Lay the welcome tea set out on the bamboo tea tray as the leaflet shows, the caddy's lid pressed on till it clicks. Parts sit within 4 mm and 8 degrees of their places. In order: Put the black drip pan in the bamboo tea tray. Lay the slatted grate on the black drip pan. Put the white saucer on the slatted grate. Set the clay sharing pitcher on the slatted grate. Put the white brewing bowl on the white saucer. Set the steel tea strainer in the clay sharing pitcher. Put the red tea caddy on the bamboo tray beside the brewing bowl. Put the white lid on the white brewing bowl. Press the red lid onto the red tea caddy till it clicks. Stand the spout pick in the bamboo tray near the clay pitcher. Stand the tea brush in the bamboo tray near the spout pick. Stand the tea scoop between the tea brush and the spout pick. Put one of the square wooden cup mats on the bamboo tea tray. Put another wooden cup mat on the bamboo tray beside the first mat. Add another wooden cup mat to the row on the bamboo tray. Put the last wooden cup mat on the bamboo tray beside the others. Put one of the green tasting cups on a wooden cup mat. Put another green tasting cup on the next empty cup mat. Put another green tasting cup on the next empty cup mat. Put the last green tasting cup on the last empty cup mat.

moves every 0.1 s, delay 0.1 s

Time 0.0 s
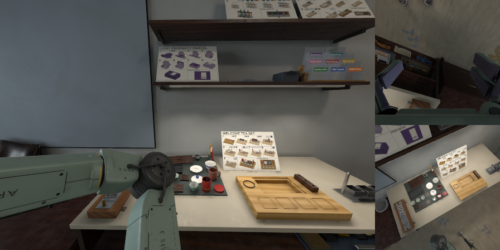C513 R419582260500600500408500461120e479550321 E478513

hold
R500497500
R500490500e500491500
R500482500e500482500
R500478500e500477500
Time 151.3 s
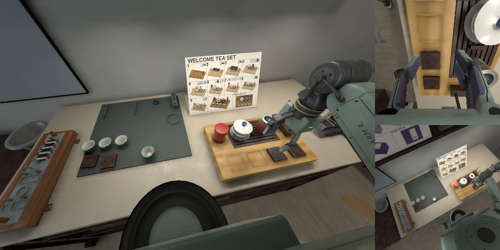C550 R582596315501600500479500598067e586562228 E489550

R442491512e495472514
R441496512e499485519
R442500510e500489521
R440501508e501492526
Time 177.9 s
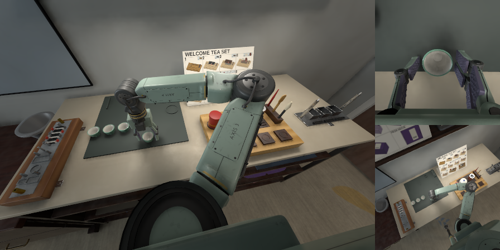C550 R455621333500600500598500521067e544552321 E489550

hold
hold
hold
hold
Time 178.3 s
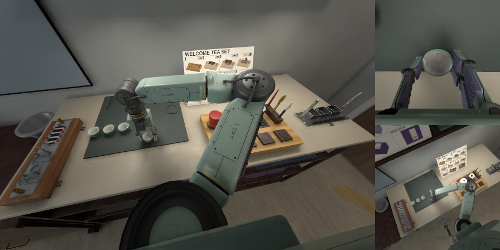C550 R455621333500600500598500521051e544552321 E489550

R500500500500500500493
R500500500500500500504
hold
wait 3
R502490500
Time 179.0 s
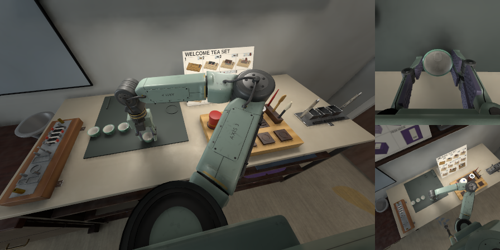C550 R455621333500600500598500521051e544552321 E489550

R506480499
R518473495
R531473491
R544477489
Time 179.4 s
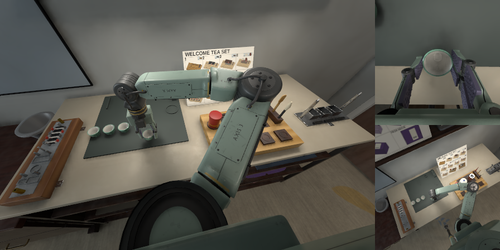C550 R458615332500600500598500521051e547549318 E489550

R551484489
R554491490e544509458
R556495491
R557497493
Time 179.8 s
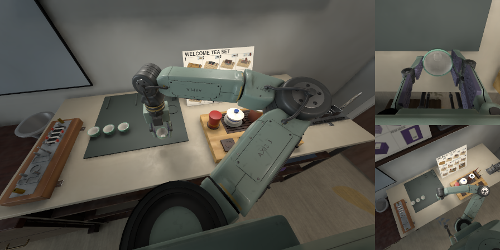C550 R477607328499600501598501521051e564549303 E489550

R557498495
R557499497
R558499498
R559499500
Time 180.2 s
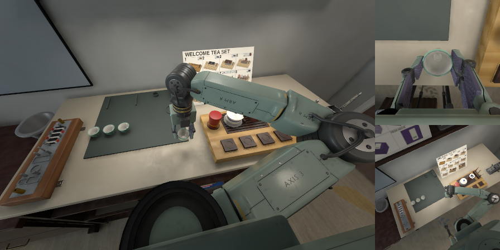C550 R500606326499600500598501521051e579555282 E489550

R557498501
R557499503e510500454
R557499504e506496458
R557498505e505501464
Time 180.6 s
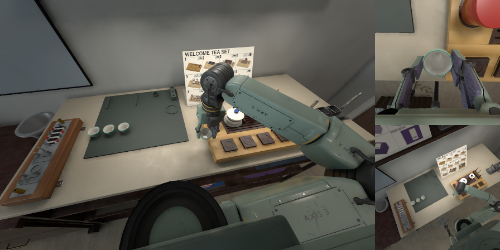C550 R523606326499600500598501521051e586559262 E489550

R558498505e502497468
R556498506e499489472
R557498506e499493478
R556498506e500501485
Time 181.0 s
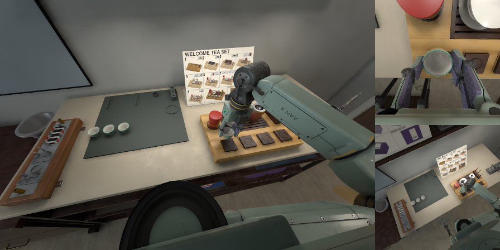C550 R547605329499600500598501521051e587557249 E489550

R556499506
R557499507
R557498507
R557498506e499495500
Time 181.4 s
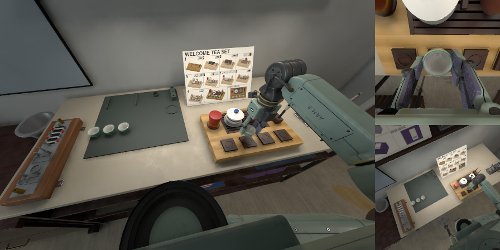C550 R570604331499600500598501521051e587559244 E489550

R556498505e497486500
R555498505
R555499505
R552502504
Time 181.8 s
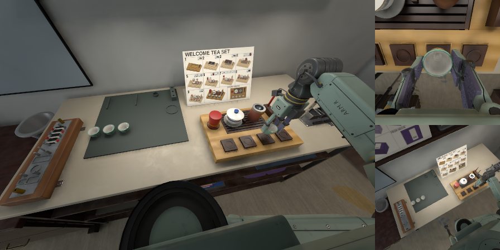C550 R593603333499600500598501521051e587556245 E489550

R546505503
R533509502
R519512502
R507509501
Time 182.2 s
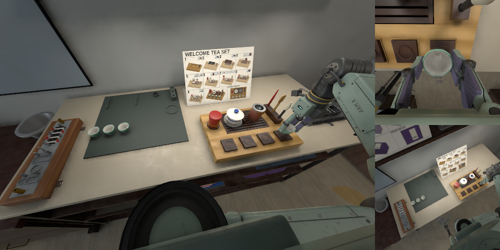C550 R612605335499600500598501521051e587558249 E489550

R502503501500500500500
hold
hold
R499504501
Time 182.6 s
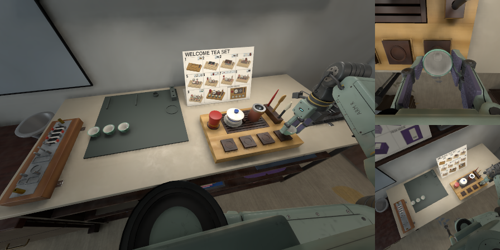C550 R614607335499600500598501521051e587559250 E489550

R499508502
R499509502
R500507501
R500504500
